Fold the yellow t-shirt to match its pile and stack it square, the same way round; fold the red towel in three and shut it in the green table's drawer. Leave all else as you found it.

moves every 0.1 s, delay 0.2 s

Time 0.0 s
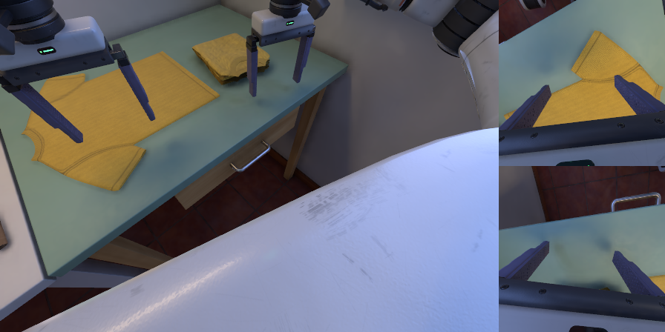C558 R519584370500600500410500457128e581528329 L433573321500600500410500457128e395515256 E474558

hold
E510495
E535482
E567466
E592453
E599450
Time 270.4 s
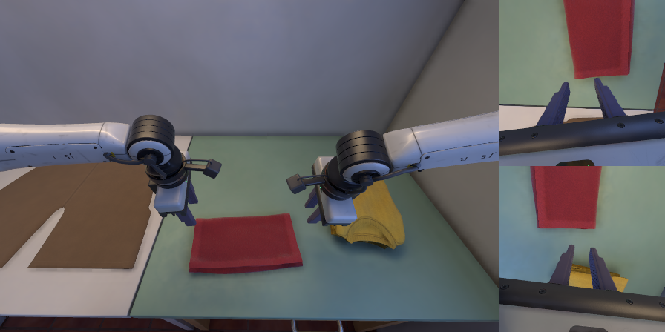C545 R541612318500597524500476597030e606515281 L463612319499599514508514401049e392537289 E503545

B460500500
B451500500
B444500500
B440500500
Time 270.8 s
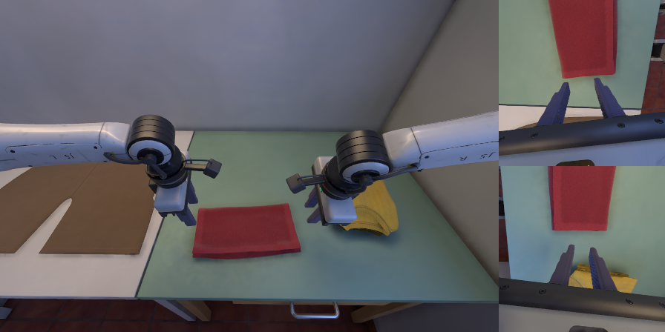C546 R541612318500597524500476597030e606515281 L463612319499599514508514401049e392537289 E503545

B437500501
B437500501
B440500500
B444500500
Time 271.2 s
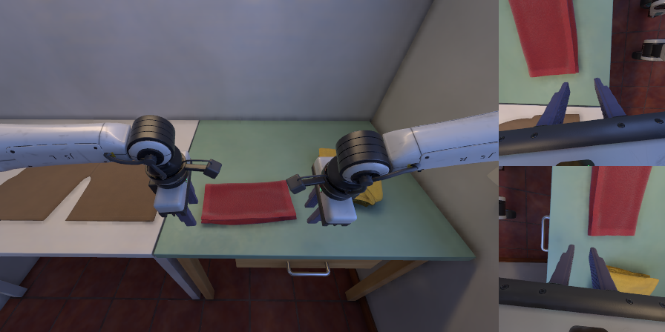C545 R541612318500597524500476597030e606515281 L463612319499599514508514401049e392537289 E503545

B451500500
B460500500
B470500500
B481500500
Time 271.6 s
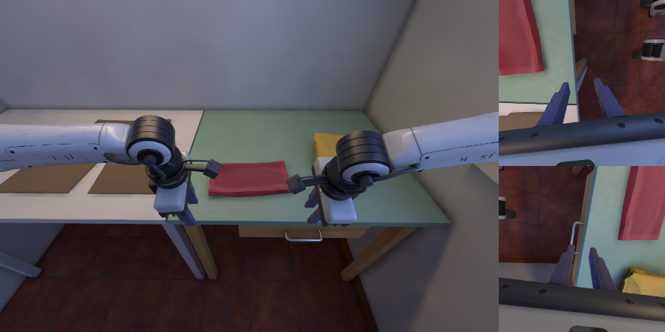C545 R541612319500597525500475597030e606515282 L463612319499599514508514401049e392537290 E503545

hold
hold
hold
hold
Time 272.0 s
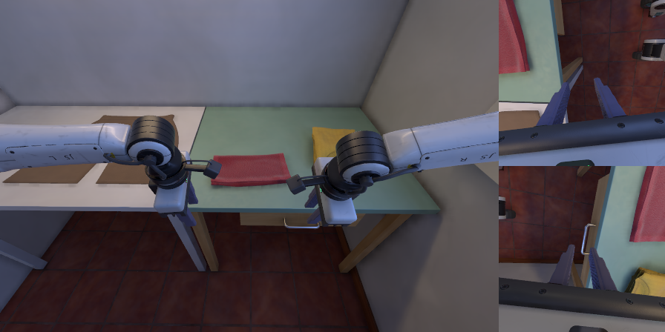C545 R541612319500597525500475597030e606515282 L463612319499599514508514401049e392537290 E503545

hold
hold
hold
R502505502500500500497
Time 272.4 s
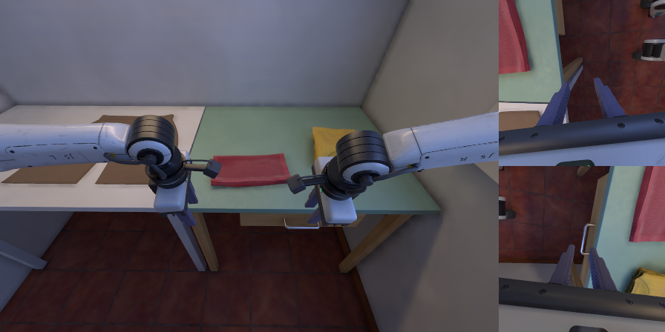C545 R541612318500597525500475597030e606515281 L463612319499599514508514401049e392537289 E503545

R504511503500500500497
R505514504501500500500
R505515505
R505517506
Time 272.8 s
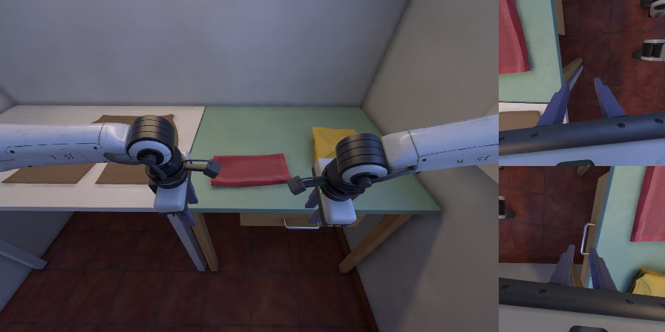C545 R542615319500597525500475597030e606517282 L463612319499599514508514401049e392537289 E503545

R506518506501500500500
R506520506
R506521507501500500500
R505522507e504522501
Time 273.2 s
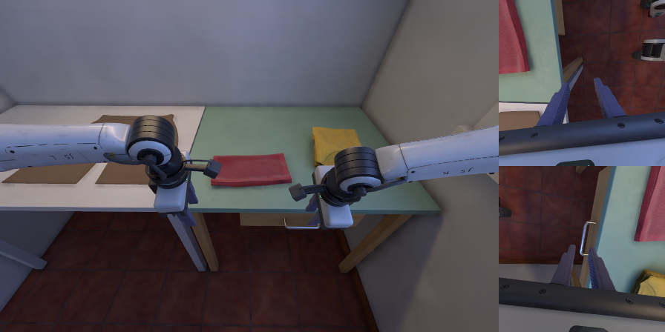C545 R544622322500597526500474597027e606521282 L463612319499599514508514401049e392537289 E503545

R505523507501501500500
R506523508
R504523508502500500500
R503524507
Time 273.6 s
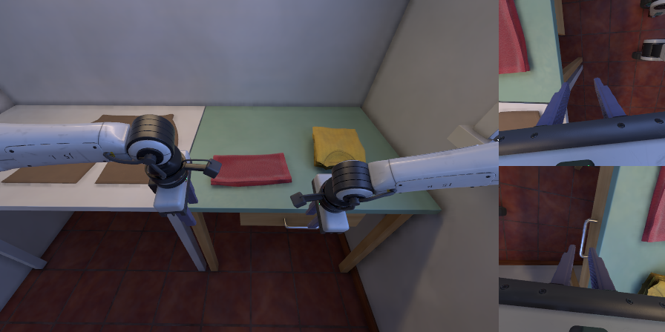C545 R546632325500596527501473596027e607529283 L463612319499599514508514401049e392537289 E503545

R502524507
R501524508501500500500e497519502
R501524508e499523500
R500522507
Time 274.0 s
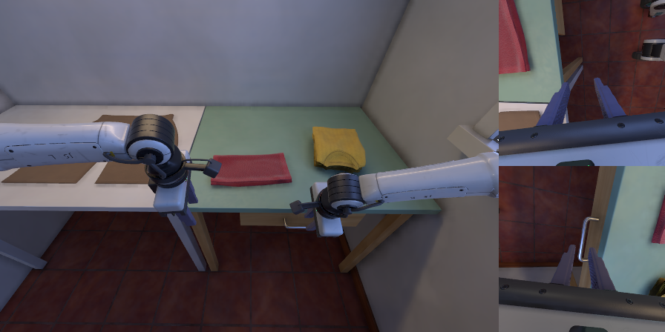C545 R548642328500596528501472596027e605536285 L463612319499599514508514401049e392537289 E503545

R500521507
R500521506
R500519506
R500518506
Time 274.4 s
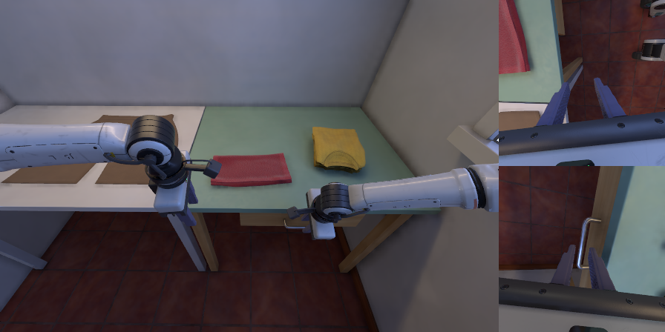C545 R548654332501596529501471596027e602546286 L463612319499599514508514401049e392537289 E503545

R500516505
R500514504
R500512503
R500507502
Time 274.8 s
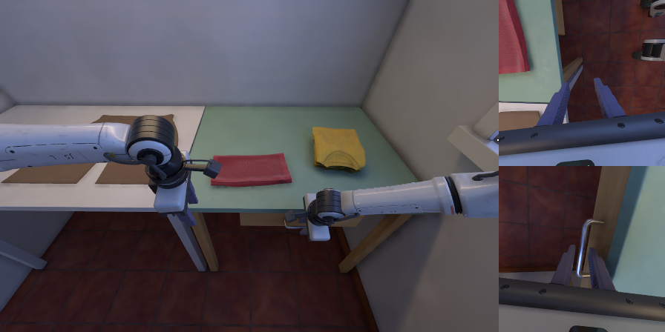C545 R548662334501596529501471596027e600551287 L463612319499599514508514401049e392537289 E503545

R500502501
hold
hold
hold
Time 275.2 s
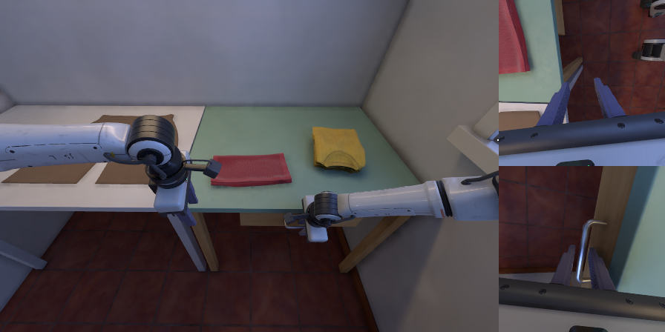C545 R548664335501596529501471596027e599552287 L463612319499599514508514401049e392537289 E503545

hold
hold
R501500501
hold
R500500500
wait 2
R500500500501500501473
hold
R500500499
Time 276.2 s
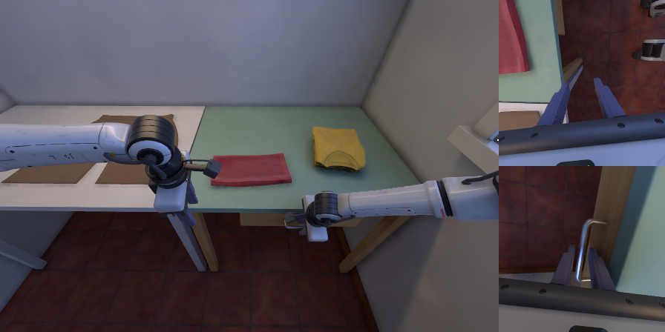C545 R548664335500596529501471596027e599552287 L463612319499599514508514401049e392537289 E503545

R499500499
hold
hold
hold
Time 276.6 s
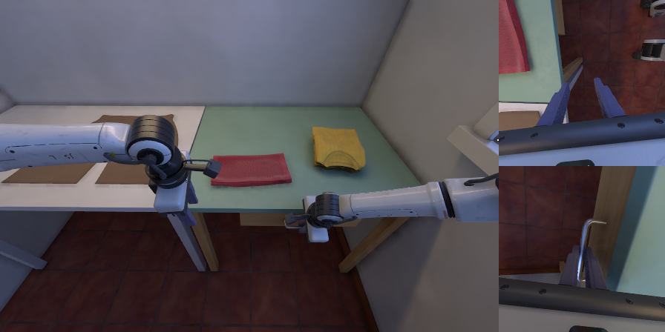C545 R548664335500595530501470595012e600552287 L463612319499599514508514401049e392537289 E503545

hold
R499500498
R499500496499501500500
R499500494
R499500491
R498500489
R498500489
R498500490
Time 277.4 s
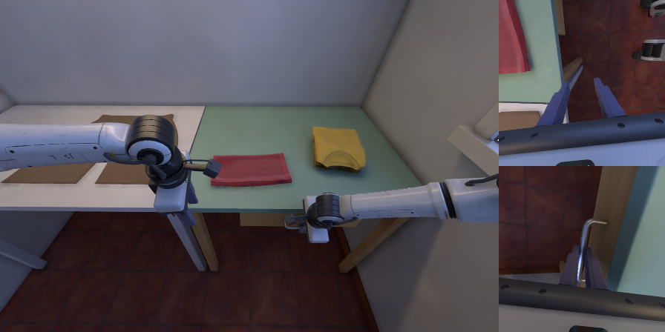C546 R548664334500595530501470595012e600552286 L463612319499599514508514401049e392537289 E503545

R499500489
R499500489
R498500489
R498500490
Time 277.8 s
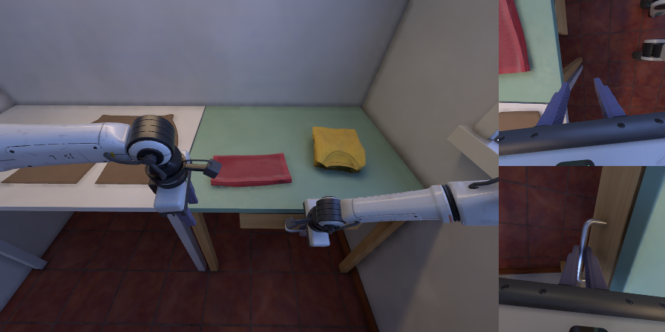C546 R548664331500595530501470595012e601553285 L463612319499599514508514401049e392537289 E503545

hold
hold
hold
R498500493498501500500
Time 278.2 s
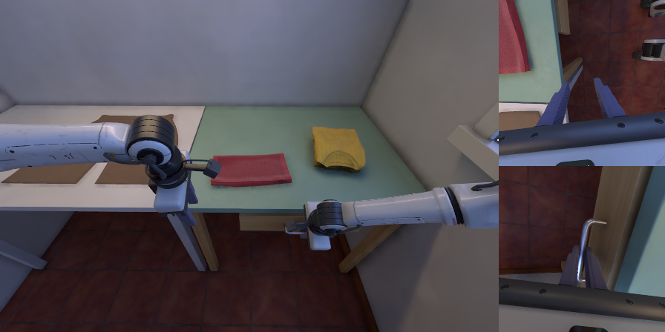C546 R548664330500595530501470595012e602553285 L463612319499599514508514401049e392537289 E503545

R498500488
R498500484497501500500
R498500482
R498500481497501500500
R497500480496501500500
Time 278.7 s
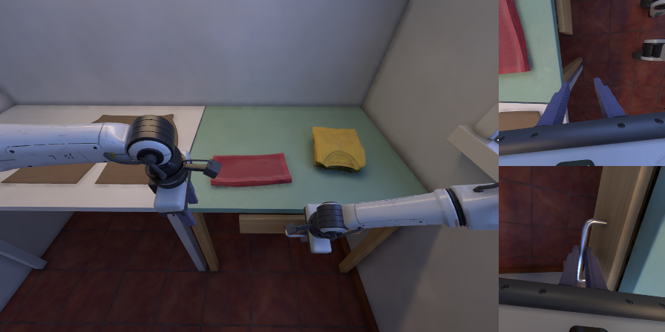C546 R548664326501596528501472596012e602553285 L463612319499599514508514401049e392537289 E503545

R497500478
R497500477497501501500
R497500476496501501500
R497500475496501501500
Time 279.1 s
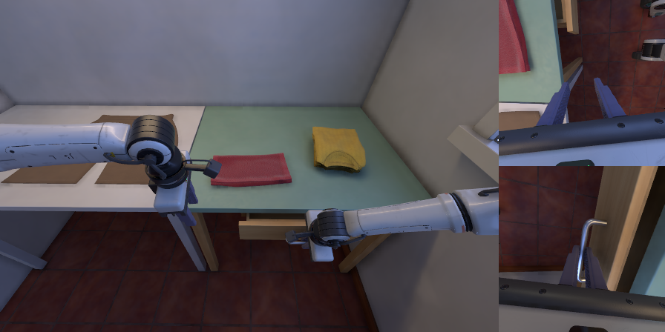C546 R548664320502596526501474596012e603553284 L463612319499599514508514401049e392537289 E503545

R497500474496501501500
R497500473496501502500
R497500473496501502500
R497500473496501501500
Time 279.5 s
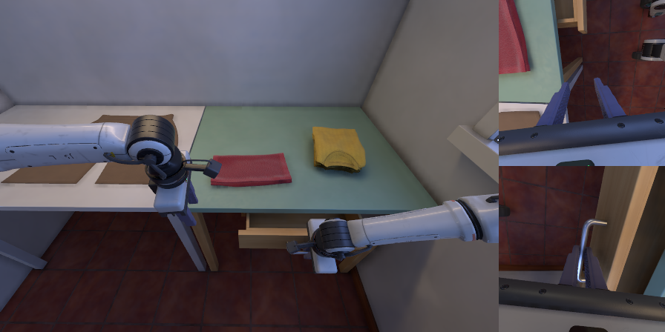C546 R548664311502597523501477597012e605554282 L463612319499599514508514401049e392537289 E503545

R497500474496501501500
R497500474496501502500
R497500475496501502500
R497500475496501502500
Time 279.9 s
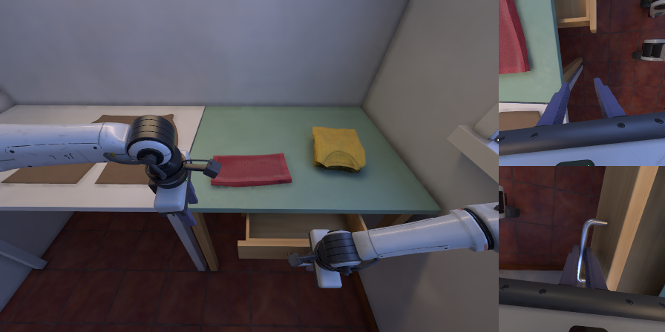C546 R548664303502598520501480598012e607555281 L463612319499599514508514401049e392537289 E503545

R497500476496501501500
R497499477496501501500
R497499478496501502500
R497499479
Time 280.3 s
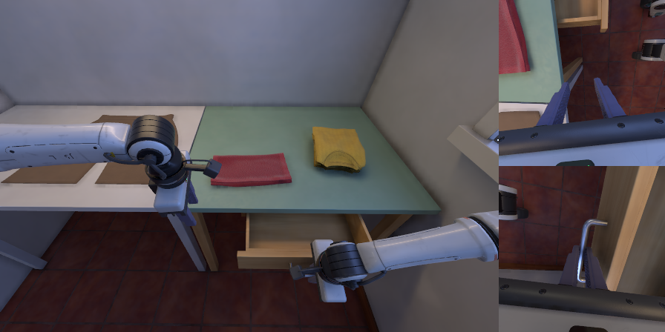C546 R548664294502599517501483599012e609556279 L463612319499599514508514401049e392537289 E503545

R497499480497501502500
R497499482
R497499486497501501500
hold
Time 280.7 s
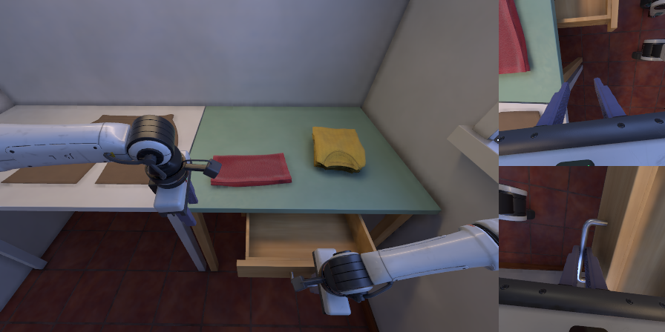C546 R548664288502599515501485599012e610557277 L463612319499599514508514401049e392537289 E503545

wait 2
R497499493498501502500
R497500490
R496500488
R496500487497501503500
